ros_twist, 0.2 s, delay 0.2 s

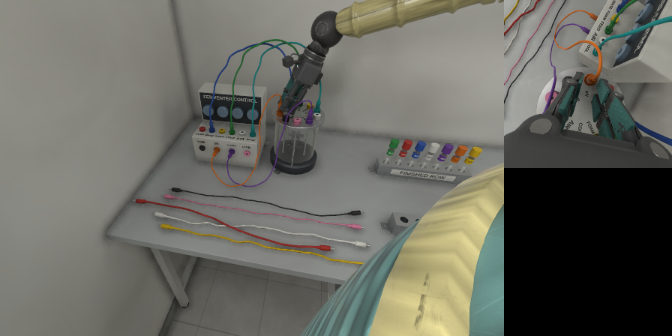R 809 -175 234, 10 37 -92, 97 -24 1, 26. Base. Camera 134 133 602, 73 -20 -66, -27 -96 -1

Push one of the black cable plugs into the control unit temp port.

twist: {linear: {x: -0.018, y: -0.082, z: 0.145}, angular: {x: 0.00, y: 0.00, z: 0.00}}
gripper: {position: 0.026}
cmd_vel: {linear: {x: 0.000, y: 0.000}, angular: {z: 0.00}}
